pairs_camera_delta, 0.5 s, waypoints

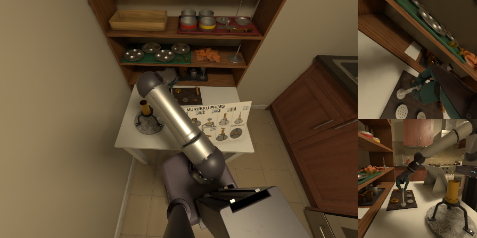R -61 -268 983, 0 52 85, 6 -85 52, 3, tips 15 35 124, 24 53 126, 6 54 125, -10 40 64, -21 39 58. Base. Camera 835, 0 -52 -86

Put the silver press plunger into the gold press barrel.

position x=-8 y=-15 z=-46 grip=-3 thumb thumb_x=+1 thumb_y=+12 thumb_z=-4 index index_x=-2 index_y=-7 index_z=-3 middle middle_x=+0 middle_y=-6 middle_z=-3 ring ring_x=+0 ring_y=+0 ring_z=-6 little little_x=+1 little_y=+1 little_z=-4 | base forward=+0 left=+0 turn_left=+0.0
